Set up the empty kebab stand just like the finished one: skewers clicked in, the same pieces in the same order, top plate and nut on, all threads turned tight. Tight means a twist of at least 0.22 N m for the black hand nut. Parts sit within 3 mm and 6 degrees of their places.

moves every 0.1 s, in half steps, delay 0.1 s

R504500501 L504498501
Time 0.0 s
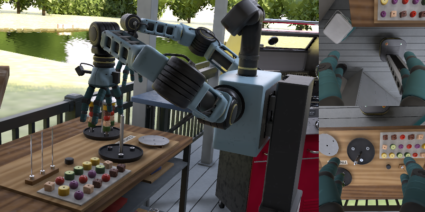C514 R476569637500600500457500410112t519434631i519566631m481566631r481434631e548529661 L467573526500600500543500590112t519566631i519434631m481434631r481566631e517537471

B503497499
B511489497
B521478494
B531468490
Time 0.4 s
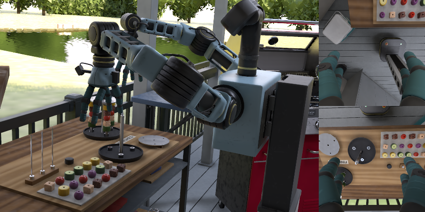C514 R476568639500600501456501410112t519434631i519566631m481566631r481434631e547529664 L466573529500600501544499590112t519566631i519434631m481434631r481566631e515537474

B538461488
B542456487
B543455487
B540458487
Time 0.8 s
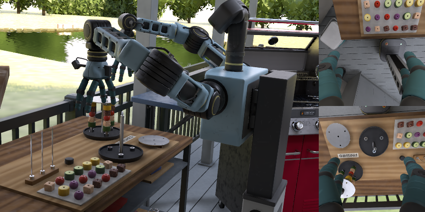C514 R471569668500600500453500412112t519434631i519566631m481566631r481434631e544529685 L457573557500600500547500588112t519566631i519434631m481434631r481566631e506537496

B535464489
B527473492
B517483495
hold
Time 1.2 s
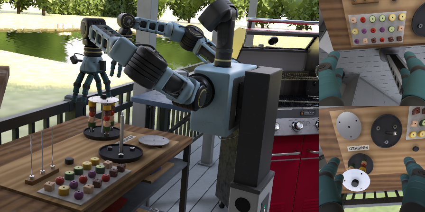C514 R468569689500600500451500413112t519434631i519566631m481566631r481434631e541529707 L451572580500600500549500587112t519566631i519434631m481434631r481566631e497538518

hold
hold
R503498496
hold
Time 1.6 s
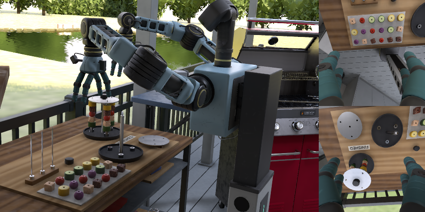C514 R468568688500600500451500413112t519434631i519566631m481566631r481434631e541529709 L451572579500600500549500587112t519566631i519434631m481434631r481566631e496538521

hold
hold
hold
hold
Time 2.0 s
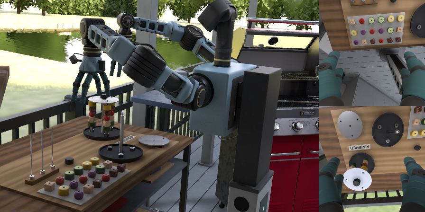C514 R467569690500600500451500413112t519434631i519566631m481566631r481434631e540529709 L450573580500600500549500587112t519566631i519434631m481434631r481566631e496537521

hold
hold
hold
R521502523500482500500t500508500i500492500m500492500r500508500 Lt500492500i500508500m500508500r500492500
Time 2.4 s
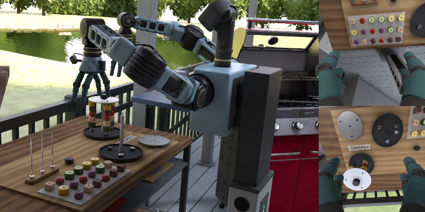C514 R468568689500600500451500413112t519434631i519566631m481566631r481434631e540529709 L451573580500600500549500587112t519566631i519434631m481434631r481566631e496537521

R540502542500462500500t500512500i500488500m500488500r500512500 Lt500488500i500512500m500512500r500488500
R563502566500438500500t500511500i500489500m500489500r500511500 Lt500489500i500512500m500512500r500488500
R579504582500422500500t500511499i500489499m500489499r500510499 Lt500489500i500511500m500511500r500489500
R587506594500414500500t500511500i500489500m500489500r500511500 Lt500489500i500511500m500511500r500489500
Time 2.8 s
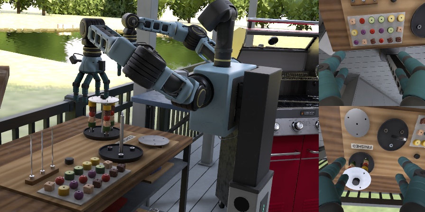C514 R474569696500600500471500404092t519446631i519554632m481554632r481446632e545529715 L450573580500600500549500587092t519554631i519446631m481446631r481554631e496537521

R589508596500410500500t500511500i500489500m500489500r500511500 Lt500489500i500511500m500511500r500489500
R589508598500408498500t500512500i500488500m500488500r500512500 Lt500489500i500511500m500511500r500489500
R587508596500408498500t500512500i500489500m500489500r500511500 Lt500489500i500511500m500511500r500489500
R589506596500408498500t500512500i500489500m500489500r500511500 Lt500489500i500511500m500511500r500489500
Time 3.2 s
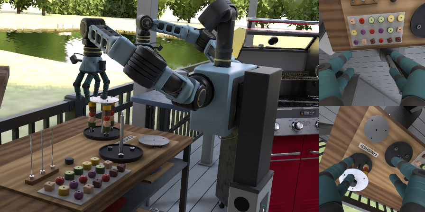C514 R488570711499600500521500402064t519461631i519541631m481541631r481459631e559532729 L451573580500600500549500587066t519540631i519458631m481458631r481542631e496538521

R589506598500410498500t500512500i500488500m500488500r500511500 Lt500488500i500511500m500511500r500489500
R589506598500410498500t500511500i500488500m500488500r500512500 Lt500488500i500512500m500512500r500488500
R589508598500408498500t500505500i500489500m500489500r500512500e582532534 Lt500494500i500512500m500512500r500488500
R589508596500408498500t500504500i500494500m500494500r500506500 Lt500495500i500506500m500506500r500494500
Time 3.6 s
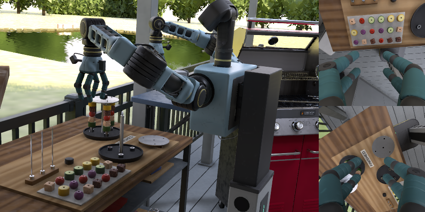C514 R502571727499600500566500425036t519475631i519528632m481528632r481471632e573538737 L451573580500600500549500587038t519525632i519471632m481471632r481529632e496538521

R589508596500408498500i500498499m500498499r500502499 Lt500498499i500502499m500502499r500498499
R587506594500412498500t500510497i500488496m500488496r500512496 Lt500490497i500512496m500512496r500488496
R582506589502416500500t500501500i500498500m500498500r500502500 Lt500499500i500503500m500503500r500498500
R570506575502428500500
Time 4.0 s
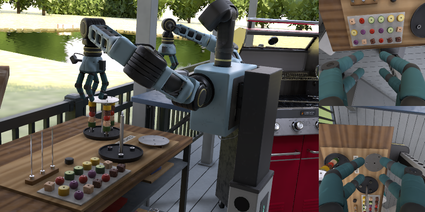C514 R516573743500600499595500467021t519482630i519519630m481519630r481480630e586544742 L451573580500600500549500587023t519519630i519480630m481480630r481520630e496537521

R554504559502444500500 Li500497501m500497501r500503501
R533502535500466498500
hold
R506500503500494498500
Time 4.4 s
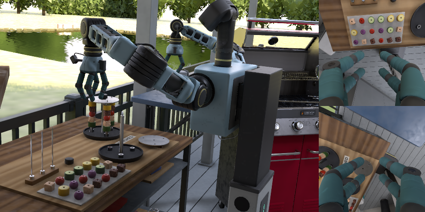C514 R524573752500600500600500497027t519478631i519522631m481522631r481478631e594548743 L451572580500600500549500587027t519522631i519479631m481479631r481522631e496537521

hold
hold
hold
hold
hold
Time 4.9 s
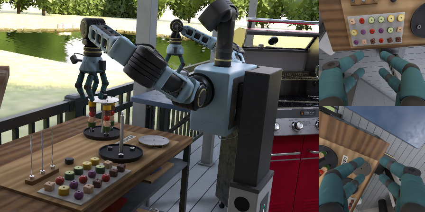C514 R524574752500600500600500499027t519478631i519522631m481522631r481478631e594548743 L451573580500600500549500587028t519522631i519478631m481478631r481522631e496537521

R504498499 L505498497
hold
hold
hold
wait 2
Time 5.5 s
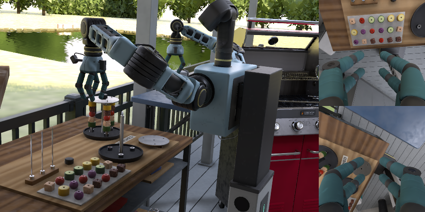C514 R525573752500600500600500498027t519478631i519522631m481522631r481478631e594548743 L451572580500600500549500587028t519522631i519478631m481478631r481522631e496538521

L500500498500496500500
L497504492502490500500
R502498498 L492508483504478501500e507510491
L488516472508464499500e513518484
L481522465510450498500e515522482
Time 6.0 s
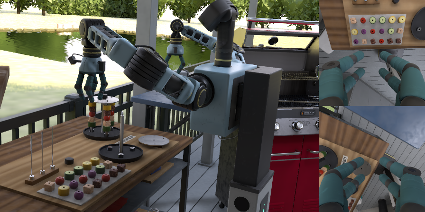C514 R525573752500600500600500498027t519478631i519522631m481522631r481478631e594548743 L450573578500600501543499590028t519522631i519478631m481478631r481522631e496539520

L476532458513436496500e515530478
L472540457515426494500e513538478
L470550459515418492500e511546477
L471562463518414488500e507556479
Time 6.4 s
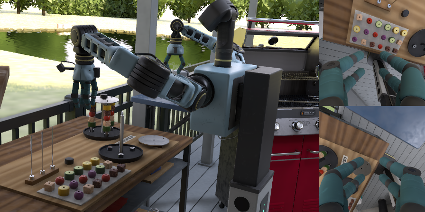C514 R525573752500600500600500498027t519478631i519522631m481522631r481478631e594548743 L446579572501600510508490599028t519522631i519478631m481478631r481522631e499543517

L470570473516412484500e500558484
L470578485515412480500e494560489
L472582500511414477500e480564497
L472582512509418477500e475558502
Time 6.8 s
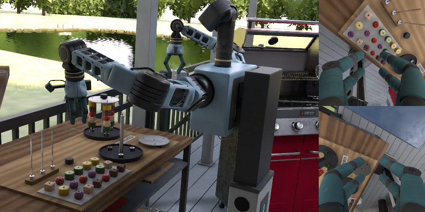C514 R525573752500600500600500498027t519478631i519522631m481522631r481478631e594548743 L440590568503598520459483589028t519522631i519478631m481478631r481522631e500552514

L472578524505422479500e471552508
L473574530501426478500e468542513
L477568535499432480500e465534519
L479558535496438483500e467524519
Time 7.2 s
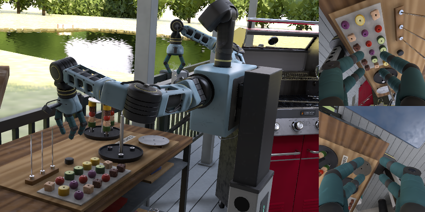C514 R525573752500600500600500498027t519478631i519522631m481522631r481478631e594549743 L435603572506597526423488562028t519522631i519478631m481478631r481522631e495561515

L479548531494444487500e469518520
L482540526491450491500e471516520
L485532520491458493500e473514518
L487524516491466495500
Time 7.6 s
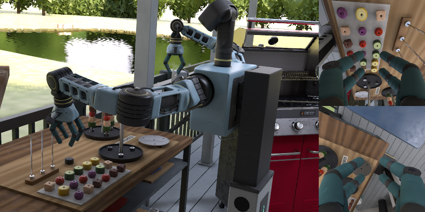C514 R525573752500600500600500498027t519478631i519522631m481522631r481478631e594548743 L432611577506597524406497535028t519522631i519478631m481478631r481522631e490565518

L490516511492474497500
L493510505494484499500
hold
hold
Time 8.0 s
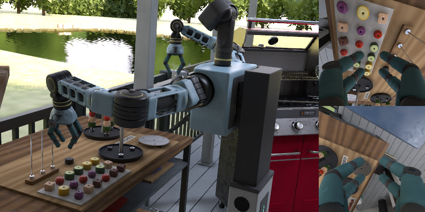C514 R525573752500600500600500498027t519478631i519522631m481522631r481478631e595548743 L430614579505598520402500522028t519522631i519478631m481478631r481522631e487566520

L502498500500498500500
hold
hold
hold
L484514487510486501500
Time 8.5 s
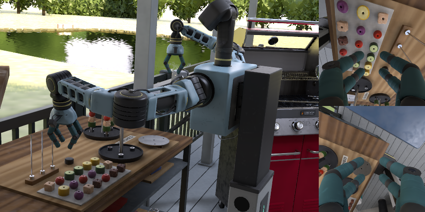C514 R525573752500600500600500498027t519478631i519522631m481522631r481478631e595548743 L430614579505598520402500520028t519522631i519478631m481478631r481522631e487567521

L463528474518470503500
L441546459530450504500
L427558449536438505500
L419564444540432506500
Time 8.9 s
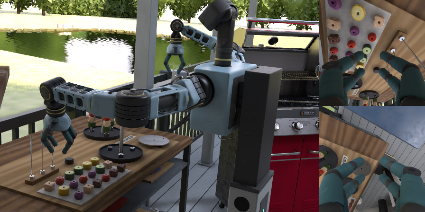C514 R525573752500600500600500498027t519478631i519522631m481522631r481478631e595548743 L423619576499595531400498503028t519522631i519478631m481478631r481522631e489566519

L417568445539430508500
L420570466533438507500
L429572489525450506500
L445566516516470504500
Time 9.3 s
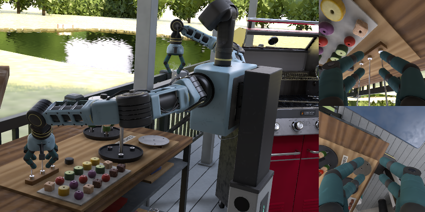C514 R525573752500600500600500498027t519478631i519522631m481522631r481478631e595548743 L409630569483587547406499467028t519522631i519478631m481478631r481522631e490566518

L463554531508484503500
L480534527
L493516517
hold
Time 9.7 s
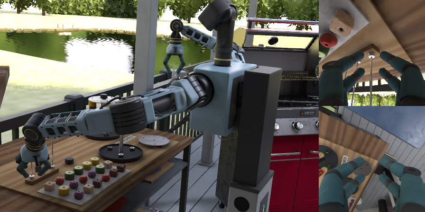C514 R524573752500600500600500498027t519478631i519522631m481522631r481478631e595548743 L403639573477584549409500458028t519522631i519478631m481478631r481522631e486572522

hold
hold
hold
L496510516t500497499i500503499m500503499r500497499
L489522531t500492498i500511497m500511497r500489497
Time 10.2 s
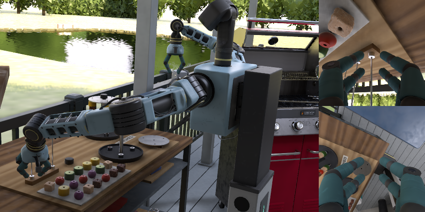C514 R525573752500600500600500498027t519478631i519522631m481522631r481478631e595548743 L403639573477584549409500458028t519522631i519478631m481478631r481522631e486573522

L484530542t500496499i500504499m500504499r500496499
L481530544t500502501i500498501m500498501r500502501
L482522542
L487516536
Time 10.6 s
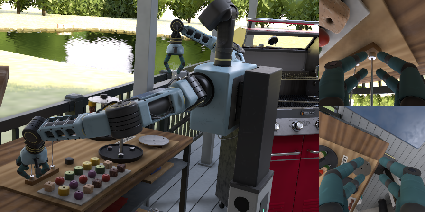C514 R525573752500600500600500498027t519478631i519522631m481522631r481478631e595548743 L400643579477584549409500458018t519518630i519483630m481483630r481517630e482577526

L492508525
hold
hold
Li500499501
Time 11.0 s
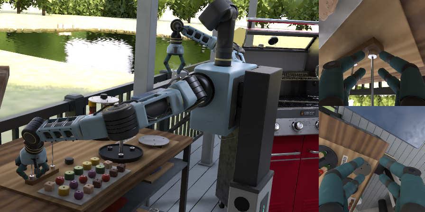C514 R525573752500600500600500498027t519478631i519522631m481522631r481478631e595548743 L398645583477584549409500458025t519521631i519480631m481480631r481520631e480579529

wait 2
L502502500i500498501
L502500500i500504500m500504500r500496500
hold
Lm500504500r500495500
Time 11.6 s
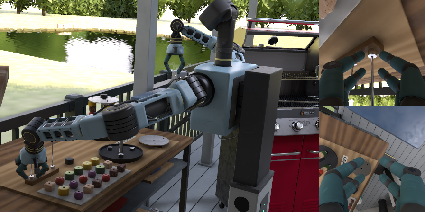C514 R525573752500600500600500498027t519478631i519522631m481522631r481478631e594548743 L398645584477584549409500458025t519521631i519481631m481481631r481519631e480579530

Li500505500m500504500r500495500
Lm500504500r500496500
Li500505500m500504500r500496500
Li500505500m500504500r500495500
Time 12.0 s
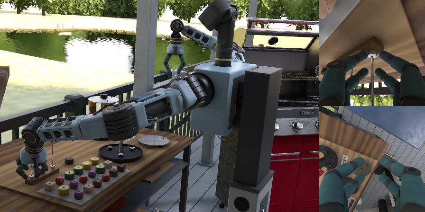C514 R525573752500600500600500498027t519478631i519522631m481522631r481478631e595548743 L398645584477584549409500458021t519521631i519485631m481486631r481514631e480579529

Li500505500m500504500
Li500503500m500504500r500495500
Li500500499m500504500r500495500
Lm500504500r500495500
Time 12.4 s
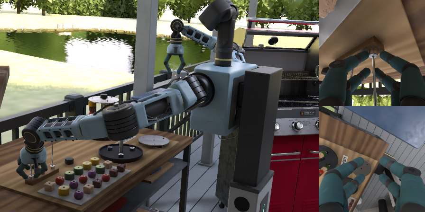C514 R525573752500600500600500498027t519478631i519522631m481522631r481478631e595548743 L398645584477584549409500458019t519522632i519487631m481491631r481508631e480579529

Lm500504500
Lt500496499i500506498m500504498r500496498
Lt500493498i500510497m500507496r500493496
hold
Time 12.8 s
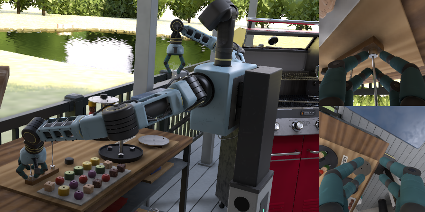C514 R525573752500600500600500498027t519478631i519522631m481522631r481478631e595548743 L398645584477584549409500458018t519521631i519487630m481493631r481506631e480579529

L502496500t500494498
L500490498t500496499i500509497m500508497r500492497
L500482498t500495498i500510496m500509496r500491496
L502472498t500494498i500512495m500511495r500489495
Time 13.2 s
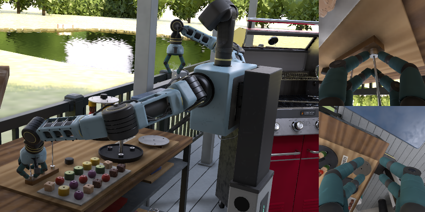C514 R525573752500600500600500498027t519478631i519522631m481522631r481478631e595548743 L398644584477584549409500458013t519518630i519489630m481493630r481505630e480579529

L502464498t500493498i500513495m500512495r500488494
L502462498t500492498i500514494m500513494r500487494
L502466500t500491497i500515493m500514493r500486492
L502474500t500490497i500516493m500516492r500484492
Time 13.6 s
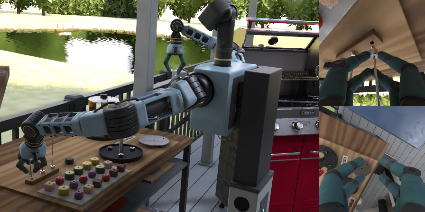C514 R525573752500600500600500498027t519478631i519522631m481522631r481478631e595548743 L398639584477584549409500458012t519518630i519490630m481494630r481505630e480577528

Lt500489496i500517492m500517491r500483491
L502492498i500518491m500518490r500482490
Lt500487495i500519490m500519489r500481489
Li500521489m500520489r500480488
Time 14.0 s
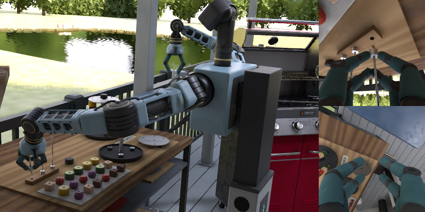C514 R525573752500600500600500498027t519478631i519522631m481522631r481478631e595548743 L398637584477584549409500458011t519517630i519490630m481494630r481504630e481576528

hold
L502498500
hold
hold
L502498500
hold
L502498500
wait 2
L529492496500502500500
L556484490
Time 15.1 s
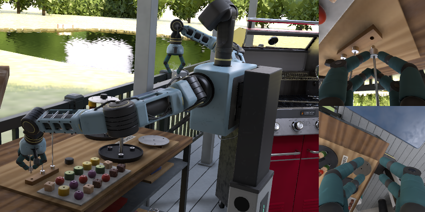C514 R525573752500600500600500498027t519478631i519522631m481522631r481478631e595548743 L398636584477584549409500458011t519517630i519490630m481494630r481504630e481576528

L591476485500504500500
L615470487500506500500
L626472507
L629478533
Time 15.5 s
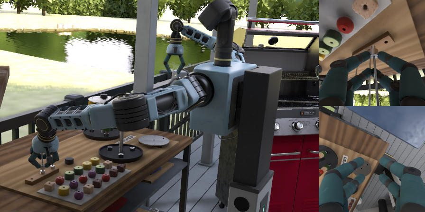C514 R525573752500600500600500498027t519478631i519522631m481522631r481478631e595548743 L412633582477584549409499459011t519517630i519490630m481494630r481504630e488569520

L616486564502504498500
L605492586
L596496601
L591498607
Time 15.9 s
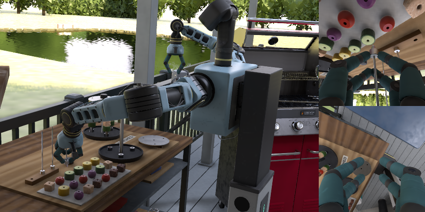C514 R525573752500600500600500498027t519478631i519522631m481522631r481478631e594548743 L430631591478584550408499461011t519517630i519490630m481494630r481504630e496561514

L589498608
L589498608500502500500
L589498608
L587498608
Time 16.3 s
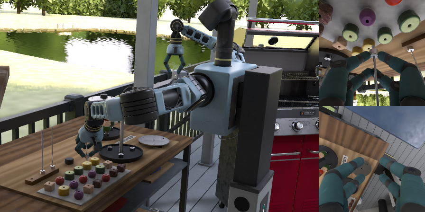C514 R525573752500600500600500498027t519478631i519522631m481522631r481478631e594548743 L445631609479584550408499461011t519517630i519490630m481494630r481504630e493564516

L587498606502502500500e449560545
L585498606
L583500607502502498500
L577506606
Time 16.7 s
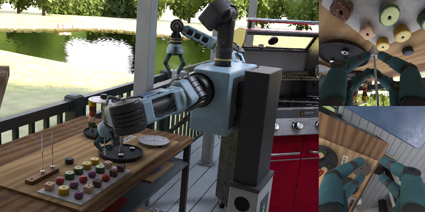C514 R525573752500600500600500498027t519478631i519522631m481522631r481478631e594548743 L459631626479584550407499462011t519517630i519490630m481494630r481504630e485573522

L561518604
L544528598
L528530583
L519528565
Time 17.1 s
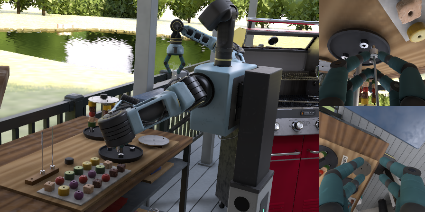C514 R525573752500600500600500498027t519478631i519522631m481522631r481478631e594548743 L468634643480584550407500462011t519517630i519490630m481494630r481504630e477587537

L510518540
hold
hold
L502500498
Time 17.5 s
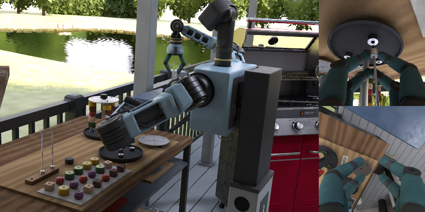C514 R525573752500600500600500498027t519478631i519522631m481522631r481478631e595548743 L470637650480584551407500463011t519517630i519490630m481494630r481504630e474593546

hold
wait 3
L501500496
L499500494
hold
